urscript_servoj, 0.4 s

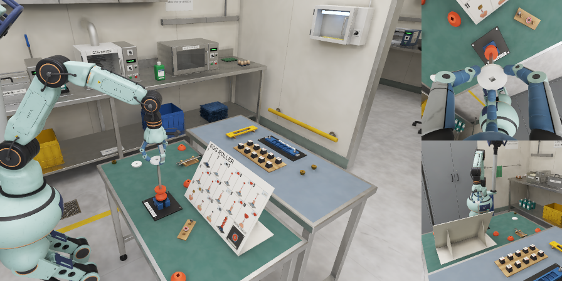R joints 30 21 87 4 63 119, 449 -257 266, 0 -1 -100, -87 -49 0, 53, tips 0 -31 146, 28 17 146, -33 20 146. Torso joints 262. Base. Camera 78 -1210 902, 49 73 -48, 83 -55 1
servoj([0.5195, 0.3726, 1.5236, 0.0735, 1.1073, 2.0855])
rq_move(161)
set_thumb([0.000, -0.031, 0.146])
set_index([0.028, 0.017, 0.146])
set_middle([-0.033, 0.020, 0.146])
set_torso([0.262])
set_base([0.000, 0.000, 0.0000])

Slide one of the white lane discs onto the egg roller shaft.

servoj([0.5166, 0.3825, 1.5270, 0.0775, 1.0890, 2.0525])
rq_move(187)
set_thumb([0.000, -0.025, 0.145])
set_index([0.021, 0.012, 0.144])
set_middle([-0.025, 0.015, 0.145])
